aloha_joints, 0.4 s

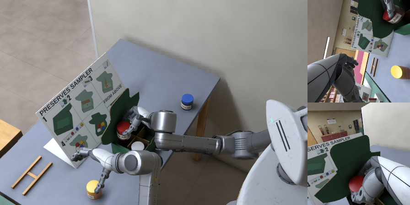R joints 25 13 -36 102 -12 -75 106, 692 -68 159, 46 51 -73, 72 -69 -3, 33, tips 13 16 134, 17 81 135, 7 48 68, -11 47 60. L joints 23 13 -34 119 -29 -97 7, 603 200 232, 30 58 -76, -95 24 -19, 104, tips 8 16 130, 25 -119 131, 6 -119 132, -11 -120 128. Torso joints 770. Base. Camera 15 552 1354, 42 -50 -76, -77 -64 0
[0.398, 0.226, -0.596, 2.071, -0.509, -1.686, 0.118, 1.00, 0.008, 0.016, 0.130, 0.025, -0.119, 0.131, 0.006, -0.119, 0.132, -0.011, -0.120, 0.128, 0.435, 0.224, -0.635, 1.784, -0.213, -1.308, 1.854, 0.32, 0.013, 0.016, 0.134, 0.017, 0.081, 0.135, 0.007, 0.048, 0.068, -0.011, 0.047, 0.060, 0.770, 0.000, 0.000, 0.000]

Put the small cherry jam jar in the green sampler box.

[0.398, 0.226, -0.596, 2.071, -0.508, -1.687, 0.118, 1.00, 0.008, 0.015, 0.130, 0.025, -0.119, 0.131, 0.006, -0.119, 0.132, -0.011, -0.120, 0.128, 0.416, 0.216, -0.641, 1.716, -0.233, -1.243, 1.866, 0.17, 0.015, 0.035, 0.131, 0.018, 0.063, 0.131, 0.007, 0.048, 0.069, -0.011, 0.047, 0.060, 0.770, 0.000, 0.000, 0.000]
